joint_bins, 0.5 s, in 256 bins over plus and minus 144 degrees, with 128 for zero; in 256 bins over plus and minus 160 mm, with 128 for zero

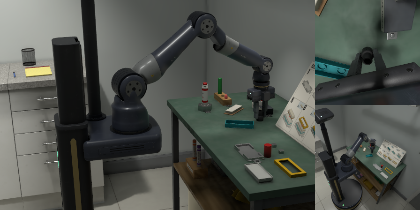R joints -8 61 58 0 61 -93, 639 80 25, 0 0 -100, 98 19 0, 30. Torso joints 529. Base. Camera -242 -1801 758, 21 93 -32, 97 -23 -2

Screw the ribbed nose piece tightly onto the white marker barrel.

128 126 129 128 129 126 1 128 128 128 128
